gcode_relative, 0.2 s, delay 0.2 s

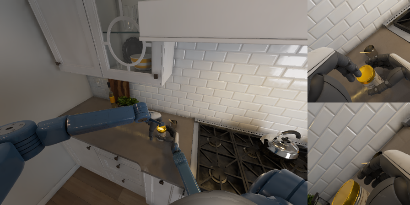R 704 -383 94, 91 39 -9, 39 -92 -3, 121, tips 21 -7 176, 30 137 178, 6 134 178, -18 135 173, -40 147 146. L 615 -265 246, 0 -2 -100, -68 74 -1, 110, tips 21 -1 177, 33 -132 178, 9 -132 178, -14 -57 94, -30 -56 84. Camera 140 -39 819, 76 -35 -54, -41 -91 0

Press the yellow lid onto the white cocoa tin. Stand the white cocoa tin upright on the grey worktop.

T1 G91 G1 X-23.4 Y-10.4 Z10.4 A0.0 B0.0 C0.0 S116.4
T1 M100 (thumb) 0.0 1.0 0.0
T2 G91 G1 X0.0 Y0.0 Z0.0 A0.0 B0.0 C0.0 S109.8
